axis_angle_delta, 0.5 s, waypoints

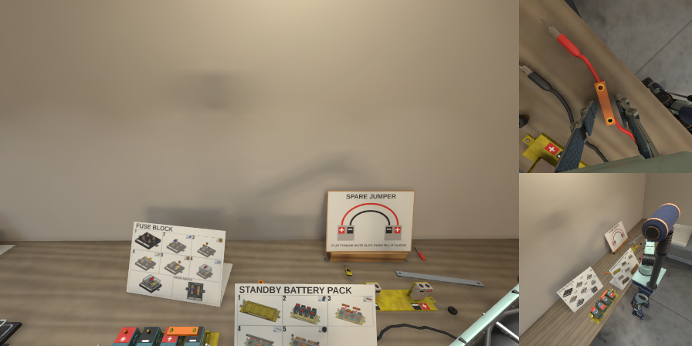R 229 -520 22, 1 0 -100, -86 50 -1, 43. Base. Camera 12 135 797, 90 0 -44, 0 -100 0

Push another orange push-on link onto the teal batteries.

position: 0.0 0.0 0.0; rotation: 0.27 -0.77 0.58 1.0; gripper: 0.9
base: 0.0 0.0 0.0
